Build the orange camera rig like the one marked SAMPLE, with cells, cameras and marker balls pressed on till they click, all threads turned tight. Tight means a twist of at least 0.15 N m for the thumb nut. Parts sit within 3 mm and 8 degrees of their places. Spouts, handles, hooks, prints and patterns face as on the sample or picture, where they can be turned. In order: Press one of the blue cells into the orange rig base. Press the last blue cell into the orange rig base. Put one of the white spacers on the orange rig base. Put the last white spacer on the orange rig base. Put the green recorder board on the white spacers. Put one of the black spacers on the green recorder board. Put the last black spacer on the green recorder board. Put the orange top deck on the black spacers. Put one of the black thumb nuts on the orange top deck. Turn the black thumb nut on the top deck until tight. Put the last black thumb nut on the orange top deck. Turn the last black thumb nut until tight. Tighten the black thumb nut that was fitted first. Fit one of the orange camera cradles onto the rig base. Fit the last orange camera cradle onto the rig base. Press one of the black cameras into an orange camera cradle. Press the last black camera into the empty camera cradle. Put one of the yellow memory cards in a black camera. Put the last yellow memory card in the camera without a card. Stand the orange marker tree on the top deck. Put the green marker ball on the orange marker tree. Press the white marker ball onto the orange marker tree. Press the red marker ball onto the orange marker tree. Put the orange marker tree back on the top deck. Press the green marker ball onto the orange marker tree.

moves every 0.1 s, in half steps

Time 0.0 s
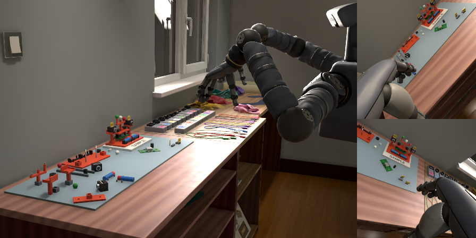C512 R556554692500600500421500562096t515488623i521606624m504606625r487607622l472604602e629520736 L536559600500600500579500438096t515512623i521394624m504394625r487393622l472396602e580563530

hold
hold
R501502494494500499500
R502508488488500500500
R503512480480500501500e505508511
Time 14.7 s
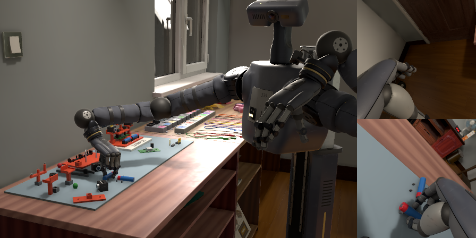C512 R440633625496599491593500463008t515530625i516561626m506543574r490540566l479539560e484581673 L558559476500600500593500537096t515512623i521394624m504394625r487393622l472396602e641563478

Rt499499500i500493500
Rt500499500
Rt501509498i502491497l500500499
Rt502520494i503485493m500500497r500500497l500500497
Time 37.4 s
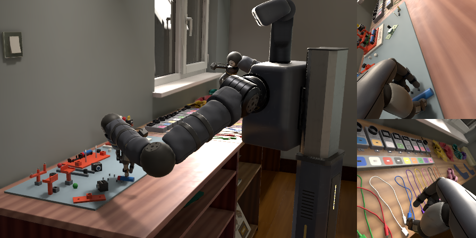C512 R560586794508600504473499596013t515527624i515566626m507544574r490540566l478539560e635564742 L458628618500600500476500403013t515473624i515434625m506457575r490460567l478461560e489588528

L500506500
L500514500
L500518500
L500520498
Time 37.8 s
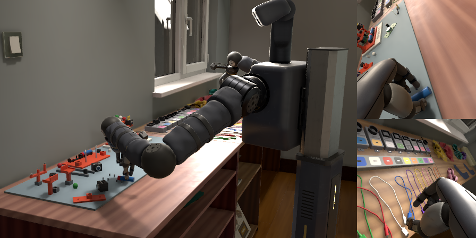C512 R560586794508600504473499596013t515527624i515566626m507544574r490540566l478539560e635564742 L458631618500600500476500403013t515473624i515434625m506457575r490460567l478461560e490589528

L500516500
L500510500
hold
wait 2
Lt500495500i500505500
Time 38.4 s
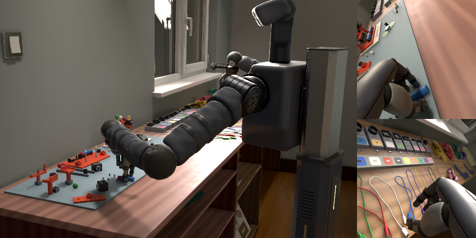C512 R560586794508600504473499596013t515527624i515566626m507544574r490540566l478539560e635564742 L458633618500600500476500403013t515473624i515434625m506457575r490460567l478461560e490589528

hold
hold
Lt500496500i501505500
Lt500496500i501505500
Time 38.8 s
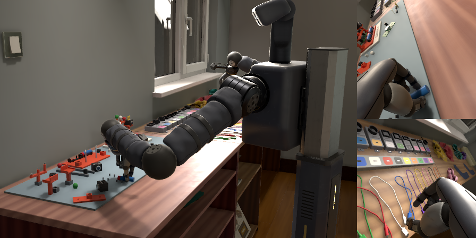C512 R560586794508600504473499596013t515527624i515566626m507544574r490540566l478539560e635564742 L458633618500600500476500403006t515468624i515438626m506457575r490460567l478461560e490589528

Lt499500500i500501500
Lt501492497i501508497m500500498r500500498l500500499
Lt502483494i503516493m500500497r500500497l501500497
Lt503477491i504521491m500500497
